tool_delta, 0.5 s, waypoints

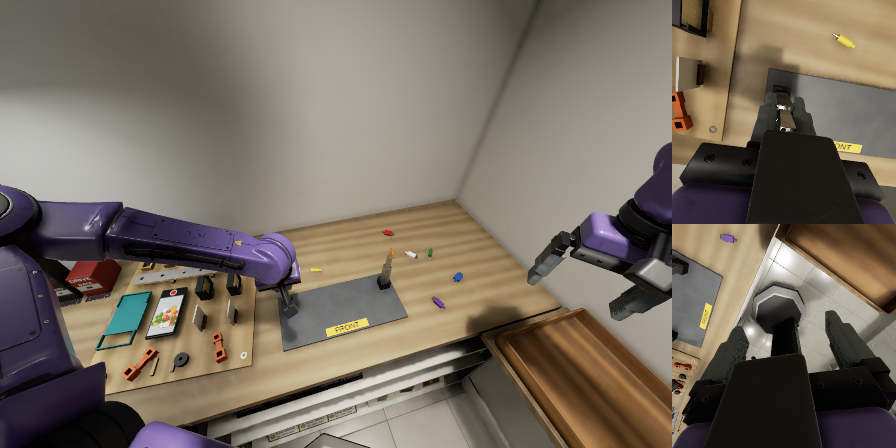R 363 325 197, 0 100 0, 84 0 -55, 94. L -139 548 349, -9 94 33, 97 0 26, 20. Base. Camera 682, 0 69 73, 100 0 0

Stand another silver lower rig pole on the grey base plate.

R500500500 L497500509500500500480 B500500500
